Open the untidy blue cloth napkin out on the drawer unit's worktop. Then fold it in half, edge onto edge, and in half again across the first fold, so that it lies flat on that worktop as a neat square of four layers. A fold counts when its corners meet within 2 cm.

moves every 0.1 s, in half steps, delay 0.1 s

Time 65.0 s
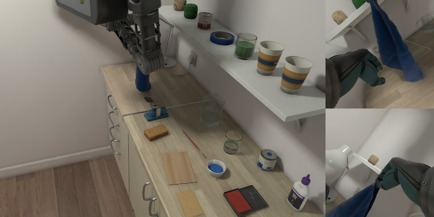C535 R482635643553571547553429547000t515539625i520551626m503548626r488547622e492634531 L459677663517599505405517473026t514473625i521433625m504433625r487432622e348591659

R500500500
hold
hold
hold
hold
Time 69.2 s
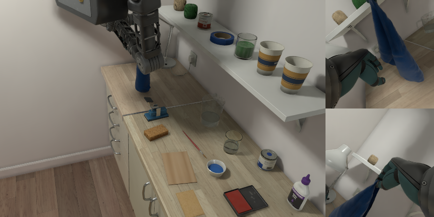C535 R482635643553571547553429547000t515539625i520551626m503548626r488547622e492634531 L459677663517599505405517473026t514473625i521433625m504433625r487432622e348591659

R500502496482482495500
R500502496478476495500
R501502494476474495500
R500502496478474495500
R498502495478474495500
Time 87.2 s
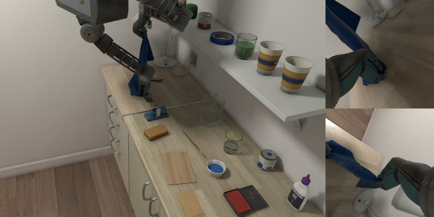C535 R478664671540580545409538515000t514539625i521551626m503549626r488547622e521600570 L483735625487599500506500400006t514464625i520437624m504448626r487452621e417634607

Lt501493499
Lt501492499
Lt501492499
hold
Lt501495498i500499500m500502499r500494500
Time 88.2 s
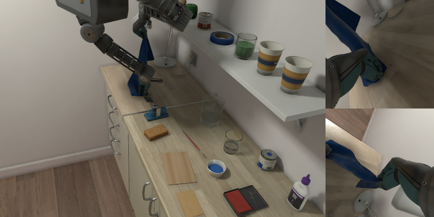C535 R478664671540580545409538515000t514539625i521551626m503549626r488547622e521600570 L483735626487599500506500400000t516454623i520438624m503449625r487447621e417634607

L490482497i500502500e481504520
L495472497t499494498i500501500m501503499e478504521
L495468497t499498499i500500501m501502499
L493468496t499499499i500499500
L495472497
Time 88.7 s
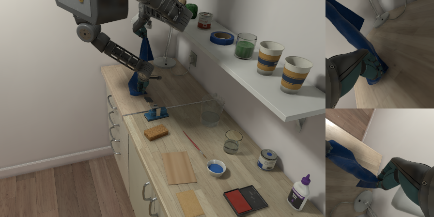C535 R478664671540580545409538515000t514539625i521551626m503549626r488547622e521600570 L481729625487599499506500400000t517453623i521437625m504448625r487447621e412635611

L496476500t498499500
L498486499
hold
L500500500
hold
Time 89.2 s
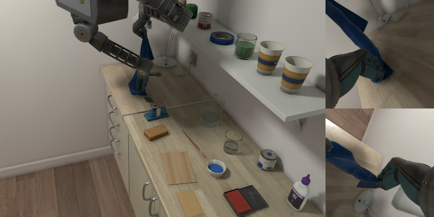C535 R478664671540580545409538515000t514539625i521551626m503549626r488547622e521600570 L480725624487599499506500400000t517452623i521436624m504448626r487447621e408635612

hold
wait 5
L496498500500504500500
L488494501499510497500
L476488504499518497500
L470482505498524495500
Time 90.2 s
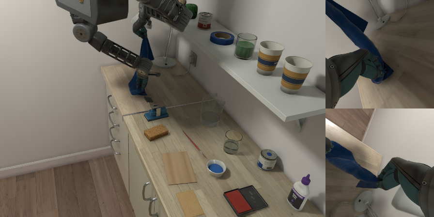C535 R478664671540580545409538515000t514539625i521551626m503549626r488547622e521600570 L479725624487599499503500400000t517452623i521436624m504448626r487447621e406636613

R501502498499506506500 L466480505498528495500
R500506496499514511500 L466480505499528493500
R501510494498522517500e507506490 L468482506499528493500
R501510494499526520500e513502491 L468482506498528495500
R503512495500528522500e512506486 L469482509498528495500
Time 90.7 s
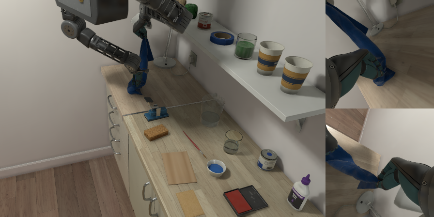C535 R477666670538583541408531523000t514539625i520551626m503549626r488547622e521602569 L471720626492600501479499402000t517453623i521436624m504448626r487447621e389634621

R502514492497530523500 L469482509498528495500
R502514492497530523500 L470484512498528495500
R504512496500530522500 L470486514499528493500
R507514495500530522500 L472486515497528492500e455468549
R504514496498530521500 L470486519498526495500
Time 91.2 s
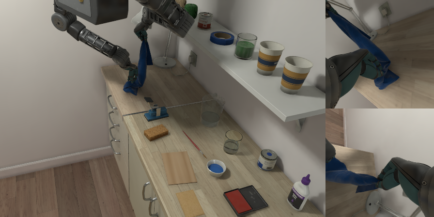C535 R478669668530590531413513547000t514539625i520551626m503549626r488547622e523605564 L464715629497600501455500411000t517453623i521436624m504448626r487447621e375629632

R504516496498530521500 L470484528500526496500
R507518495500530522500 L465486529502524496500
R510526494503530521500 L464486536502524496500
R513530497506530519500 L467488539502524496500
R514534498507530517500 L470490546504522496500
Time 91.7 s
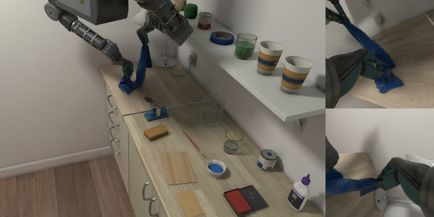C535 R479674666519595524427497569000t515539625i520551626m503549626r488547622e521612558 L456711635502600501436502424000t517453623i521436624m504448626r487447621e364619643

R516534499509532518500 L473494545504522496500
R517536502509532518500 L473494545502522496500
R518536505509532518500 L472494546502522496500
R519536507509532518500 L474494547504520497500e484460532
R520536505507532517500 L476494544504518497500
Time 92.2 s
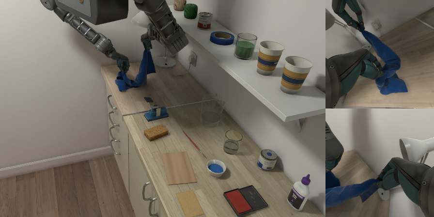C535 R483683667510596526451482585000t515539625i520551626m503549626r488547622e516620550 L448709647505600503421506438000t517453623i521436624m504448626r487447621e357608652

R520538505507532517500 L481496533502514496500
R517536506509532518500 L487498521501510498500
R518538505509532518500 L496500509
R518536505507530517500e456516494 L499498502500502500500
R514530503506526514500e467508499 L500500500
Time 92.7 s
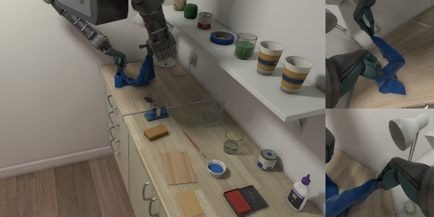C535 R487692669502595531482470594000t515539625i520551626m503549626r488547622e504627546 L444708655507600505415509448000t517453623i521436624m504448626r487447621e354602656

R513522502506520510500e477504502
R506512501e484502501
Re493502501
R501500503500502500500
hold
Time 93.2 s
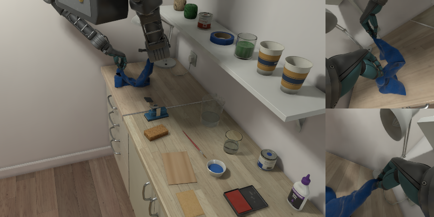C535 R490697669499594535497465594000t515539625i520551626m503549626r488547622e499628546 L444708655507600504415509448000t517453623i521436624m504448626r487447621e354602656

R498500499
hold
hold
hold
hold
R508508493e514498498 L503494499500498500500
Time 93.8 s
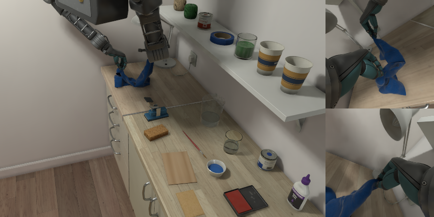C535 R490697669500594534498466594000t515539625i520551626m503549626r488547622e498628546 L444708655507600504415509448000t517453624i521436624m504448626r487447621e354602656

R516516486497502501500e523498494 L508490497500496500500
R530530472496504500500 L515484496500494500500
R535538466494506499500 L518478496500492500500
R539542459493506501500 L519474494500490500500
R540542460493506501500 L519476494500490500500
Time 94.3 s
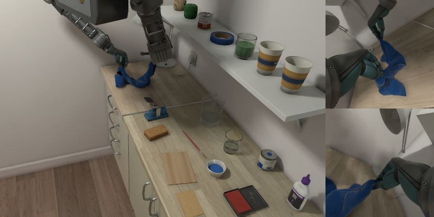C535 R495702664500595532501468595000t515539625i520551626m503549626r488547622e502629544 L447705654507600505417509445000t517453623i521436624m504448626r487447621e355602656

R540544460494506499500 L519476494500490500500
R537542463496506500500 L518476496500490500500
R529532470496504500500 L515480496500492500500
R522522478496504500500t501515495 L513486497
R511510487t501511496i500495498m501498498r500503500 L510488498500498500500
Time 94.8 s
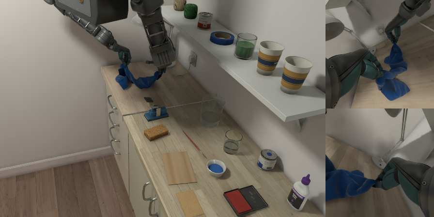C535 R504713654501596527505473596000t515539625i520551626m503549626r488547622e505629539 L452699653507600505422509438000t517453623i521436624m504448626r487447621e356603656

R504504493t500504498i500500499m501503499r500507500 L511486501
R504498497t500494499i501511501m501512499r500512500 L513484502
Rt500500499i500506500m501507500r500507500 L513482502
R501498498t500491499i500514499m500513500r500511500 L513482500
R500496496t500496500i500506499m500505500r500505500 L513484500
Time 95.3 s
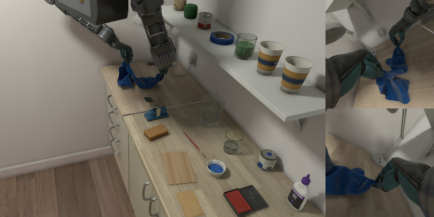C535 R506714652502597526506474596005t515536624i521556626m504557625r488556622e505630538 L455695652507600505423509437000t517453623i521436624m504448626r487447621e357603657

R500492487t500493500i500507500m500507500r500508500 L514482503502498501500
R498488472t500495500i500504500m500504500r500506500 L519476503503496499500
R497476447 L527464505502492496500
R494464423t500496500i500503500m500503500r500503500 L535454506502490496500
R484462407497498501500i500502500r500502500 L543446508504488497500e522508509
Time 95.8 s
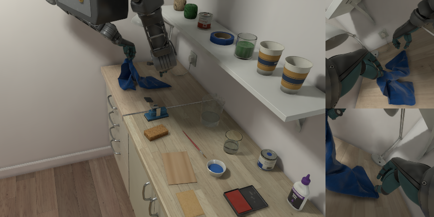C535 R506711647502597526506474596022t515528624i521565625m504565625r488567622e506632530 L459689653508599507425510435000t517453623i521436624m504448626r487447621e358603657

R473466402493498501500t500497500i500503500m500503500r500503500 L543446508504488497500
R455476406484494501500r500502500 L542446510504488496500
R442486410475492501500t500497500i500503500m500503500r500502500 L541446507504488497500
R436494418471490499500 L541446507504488497500
R439498429473490500500r500501500e505494469 L540448509504488497500
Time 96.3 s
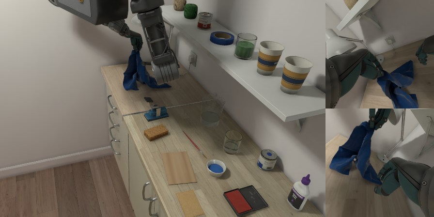C535 R497703622501599516503484599029t515525624i521569625m504569625r488570622e508632505 L470675655510599511433514427000t517453623i521436624m504448626r487447621e364606659

R454502448479494501500r500501500 L530460506504490497500
R473500469488496501500 L524470505504494497500
R485500486495498502500 L510484503
R496500496
L500500500
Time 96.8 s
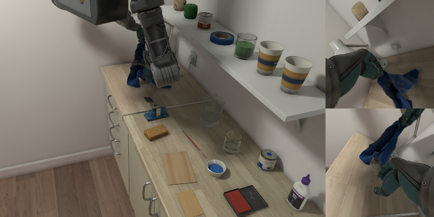C535 R486703609500600501498499600032t515523624i521570625m504570625r488571622e507631500 L477666657511598514438518423000t517453623i521436624m504448626r487447621e370610658

hold
hold
hold
hold
hold
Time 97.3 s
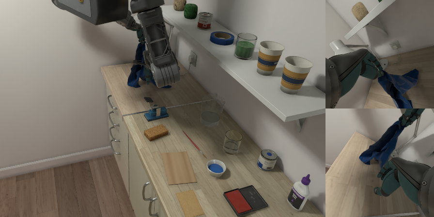C535 R486703609500600500498500600032t515523624i521570625m504570625r488571622e508631500 L477666657511598514438518423000t517453623i521436624m504448626r487447621e370610658

hold
L503490499504500497500
L504476496505500494500
L508458493512502490500e499494506
L511444492516504486500
